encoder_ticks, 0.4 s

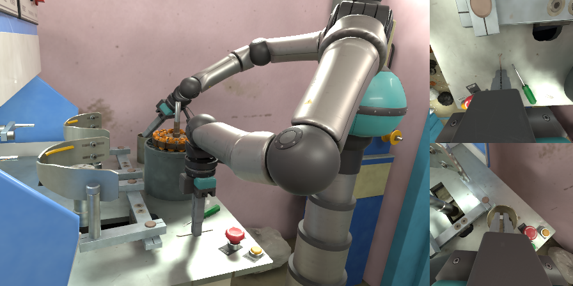R joints 85 21 -118 69 -128 36 -99, 624 -84 921, 64 9 -76, 1 -99 -12, 7. L joints 5 56 -32 120 -131 87 -90, 270 246 832, 0 -1 -100, 74 -67 1, 1. Torso joints 322. Camera 30 806 1218, 34 -90 -29, -92 -38 8
3012,2287,708,2834,590,2455,919,7,2101,2688,1680,3413,552,3035,1027,1,322

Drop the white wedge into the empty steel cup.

3013,2288,708,2837,588,2457,921,22,2099,2688,1679,3411,550,3031,1026,14,321
